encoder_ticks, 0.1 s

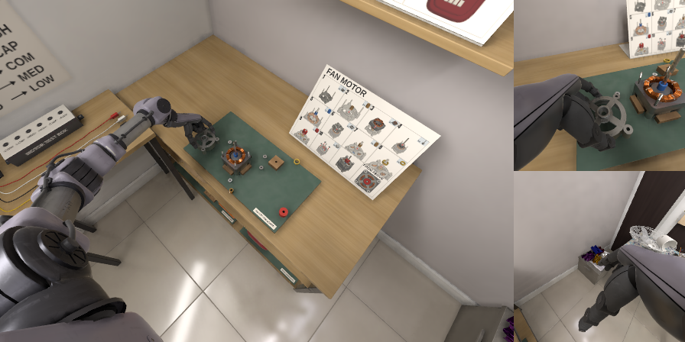R joints -3 7 135 -21 -100 67, 403 -362 247, 31 13 -94, 38 -92 0, 96, tips 15 -12 123, 26 105 124, 5 106 125, -16 106 122, -40 102 103. L joints 4 51 69 88 -53 -16, 451 558 72, 1 -46 -89, -99 -11 5, 51, tips 14 -2 125, 25 -93 126, 5 -45 63, -12 -42 56, -28 -40 51. Torso joints 480. Base. Head 43 63. Camera 206 43 833, 33 31 -89, 68 -73 0
2014,2127,3579,1806,908,2805,96,15,-12,123,26,105,124,5,106,125,-16,106,122,-40,102,103,2088,2632,2828,3049,1450,1871,51,14,-2,125,25,-93,126,5,-45,63,-12,-42,56,-28,-40,51,480,0,0,2048,2540,2766

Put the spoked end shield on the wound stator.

2014,2126,3579,1804,909,2805,96,15,-12,123,26,105,124,5,106,125,-16,106,122,-40,102,103,2073,2648,2856,3052,1456,1896,36,18,-23,124,23,-72,126,5,-45,63,-11,-41,57,-27,-40,51,481,0,0,2048,2540,2766
